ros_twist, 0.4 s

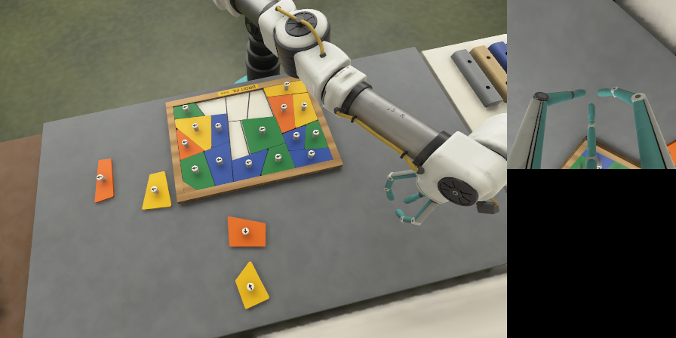R 803 -180 65, 0 -1 -100, -32 -95 1, 28, tips 0 -20 199, 18 10 199, -17 10 199. Base. Camera 746 -546 700, -33 20 -92, 58 81 -4

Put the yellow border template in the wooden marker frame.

twist: {linear: {x: 0.000, y: -0.007, z: -0.001}, angular: {x: 0.00, y: 0.00, z: 0.00}}
gripper: {position: 0.028}
thumb: {thumb_x: 0.000, thumb_y: 0.000, thumb_z: 0.000}
index: {index_x: 0.000, index_y: 0.000, index_z: 0.000}
middle: {middle_x: 0.000, middle_y: 0.000, middle_z: 0.000}
cmd_vel: {linear: {x: -0.030, y: -0.206}, angular: {z: -0.006}}
